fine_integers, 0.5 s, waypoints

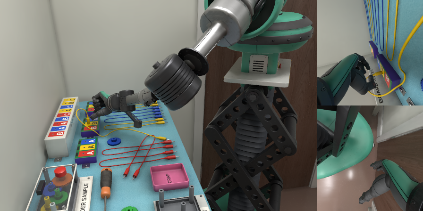R -21 -270 450, -68 -6 -73, 73 -6 -68, 96, tips 15 -12 123, 21 106 124, 4 106 125, -13 107 122, -28 104 102. L 534 251 868, 81 32 -49, -40 92 -5, 8, tips 17 -30 106, 18 -64 108, 6 -43 73, -10 -40 65, -22 -39 59. Base. Camera -103 953 1319, 40 -81 -42, -90 -43 -3
-2142,-27030,44972,-18402,-17746,7814,9600,1496,-1208,12305,2110,10570,12422,396,10636,12531,-1253,10673,12161,-2815,10439,10221,53379,25142,86783,-4537,20377,1934,840,1722,-3018,10622,1756,-6383,10809,649,-4333,7344,-986,-4038,6545,-2168,-3877,5941,0,0,0

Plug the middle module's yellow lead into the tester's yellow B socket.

-2143,-27038,44974,-18402,-17745,7816,9600,1492,-1200,12307,2112,10562,12425,393,10631,12533,-1256,10666,12164,-2816,10434,10224,46403,24050,91701,-3971,24362,1631,839,1657,-2945,10601,1748,-6353,10804,645,-4324,7333,-989,-4048,6615,-2146,-3880,5961,1,-5,0
